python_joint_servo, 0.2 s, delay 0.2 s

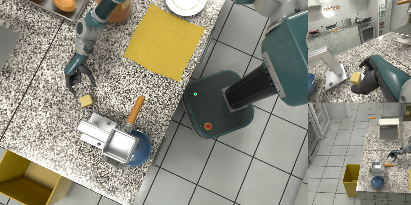R joints 84 41 -138 59 -139 -30 -65, 662 -207 997, -1 74 -68, 100 1 0, 41, tips 15 8 125, 15 86 126, 6 43 75, -10 40 66, -22 40 60. Torso joints 884. Camera 481 68 2055, -5 -12 -99, -94 35 0
arm.servo_j([1.465, 0.708, -2.403, 1.034, -2.434, -0.531, -1.137])
arm.gripper.move(0.041)
arm.move_thumb(0.015, 0.008, 0.125)
arm.move_index(0.015, 0.086, 0.126)
arm.move_middle(0.006, 0.043, 0.075)
arm.move_ring(-0.010, 0.040, 0.066)
arm.move_little(-0.022, 0.040, 0.060)
torso.move(0.884)

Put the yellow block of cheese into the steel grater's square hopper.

arm.servo_j([1.432, 0.674, -2.395, 0.989, -2.427, -0.532, -1.135])
arm.move_ring(-0.010, 0.041, 0.066)
arm.move_little(-0.021, 0.040, 0.060)
